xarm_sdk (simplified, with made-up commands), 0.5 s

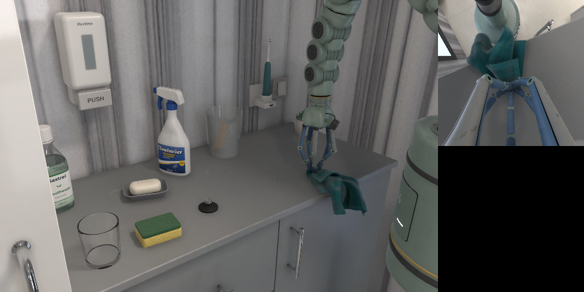R 320 -287 33, -5 4 -100, 90 -44 -6, 4, tips 0 -3 189, 4 -1 191, 5 7 193, -7 10 192, -8 -3 192. Camera 354 778 535, 23 -89 -39, -97 -25 0
arm.set_servo_cartesian([320.2, -287.0, 33.2, -176.6, -0.8, 63.9])
arm.set_gripper_position(17)
arm.move_thumb(0.0, -3.4, 189.0)
arm.move_index(3.9, -1.3, 191.3)
arm.move_middle(4.8, 6.6, 192.8)
arm.move_ring(-7.4, 10.3, 192.1)
arm.move_little(-8.4, -2.7, 191.5)

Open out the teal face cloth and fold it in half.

arm.set_servo_cartesian([372.5, -332.0, 31.4, -179.4, 0.1, 63.9])
arm.set_gripper_position(334)
arm.move_thumb(0.0, 31.3, 168.2)
arm.move_index(-46.3, 14.8, 153.3)
arm.move_middle(-29.0, -40.1, 151.9)
arm.move_ring(26.5, -36.2, 153.9)
arm.move_little(44.7, 15.0, 153.2)
